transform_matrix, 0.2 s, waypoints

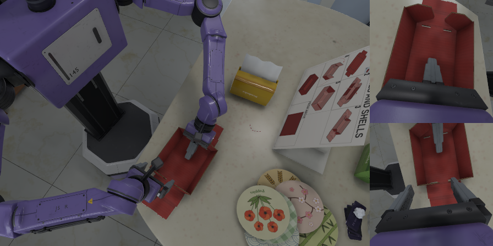R 487 -146 87, -2 50 -87, 100 4 0, 94. L 523 -13 21, 3 -64 -77, -100 -3 -1, 0. Base. Camera 641 -220 814, -23 35 -91, 82 57 1
right matrix: -0.033 0.999 -0.018 0.487 0.866 0.037 0.498 -0.146 0.498 0.000 -0.867 0.087; gripper: 0.094
left matrix: 0.011 -1.000 0.027 0.523 -0.770 -0.026 -0.638 -0.013 0.638 -0.013 -0.770 0.021; gripper: 0.000
base: 0.000 0.000 0.000

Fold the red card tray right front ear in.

right matrix: -0.035 0.999 -0.013 0.522 0.962 0.037 0.272 -0.137 0.272 -0.003 -0.962 0.093
left matrix: 0.021 -1.000 0.024 0.523 -0.779 -0.031 -0.626 -0.013 0.626 -0.005 -0.780 0.010
base: 0.000 0.000 0.001
